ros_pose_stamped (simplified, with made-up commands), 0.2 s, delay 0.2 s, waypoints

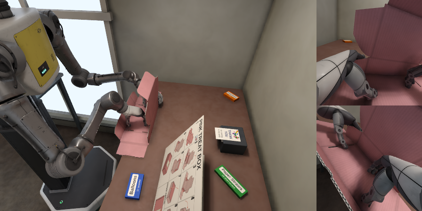R 482 -24 799, 1 1 -100, 99 15 1, 73, tips 11 6 134, 25 94 135, 7 96 136, -11 94 131. L 579 123 809, 7 -77 -63, -98 5 -18, 78, tips 11 -5 133, 25 -98 135, 7 -99 135, -11 -99 131. Base. Camera 553 -761 1551, 5 76 -65, 100 -8 -1
right_pose: {position: {x: 0.4819, y: -0.0239, z: 0.7985}, orientation: {x: 0.653, y: 0.757, z: 0.006, w: 0.002}}
right_gripper: {position: 0.0729}
right_thumb: {thumb_x: 0.0113, thumb_y: 0.0058, thumb_z: 0.1335}
right_index: {index_x: 0.0246, index_y: 0.0936, index_z: 0.1353}
right_middle: {middle_x: 0.0066, middle_y: 0.0962, middle_z: 0.1355}
right_ring: {ring_x: -0.0112, ring_y: 0.0943, ring_z: 0.1311}
left_pose: {position: {x: 0.5793, y: 0.1227, z: 0.8088}, orientation: {x: 0.593, y: -0.680, z: 0.350, w: 0.251}}
left_gripper: {position: 0.0776}
left_thumb: {thumb_x: 0.0111, thumb_y: -0.0047, thumb_z: 0.1333}
left_index: {index_x: 0.0245, index_y: -0.0982, index_z: 0.1351}
left_middle: {middle_x: 0.0066, middle_y: -0.0987, middle_z: 0.1354}
left_ring: {ring_x: -0.0109, ring_y: -0.0990, ring_z: 0.1312}
base: {forward: 0.0000, left: 0.0000, turn_left: 0.000}

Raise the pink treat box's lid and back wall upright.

right_pose: {position: {x: 0.4836, y: -0.0271, z: 0.8162}, orientation: {x: 0.655, y: 0.756, z: 0.000, w: -0.010}}
right_gripper: {position: 0.0684}
right_thumb: {thumb_x: 0.0118, thumb_y: 0.0095, thumb_z: 0.1336}
right_index: {index_x: 0.0246, index_y: 0.0901, index_z: 0.1353}
right_middle: {middle_x: 0.0066, middle_y: 0.0933, middle_z: 0.1358}
right_ring: {ring_x: -0.0112, ring_y: 0.0908, ring_z: 0.1311}
left_pose: {position: {x: 0.5799, y: 0.1214, z: 0.7961}, orientation: {x: 0.589, y: -0.684, z: 0.356, w: 0.241}}
left_gripper: {position: 0.0827}
left_thumb: {thumb_x: 0.0102, thumb_y: 0.0003, thumb_z: 0.1331}
left_index: {index_x: 0.0255, index_y: -0.0975, index_z: 0.1357}
left_middle: {middle_x: 0.0063, middle_y: -0.0994, middle_z: 0.1355}
left_ring: {ring_x: -0.0108, ring_y: -0.0990, ring_z: 0.1312}
base: {forward: 0.0001, left: -0.0002, turn_left: 0.000}
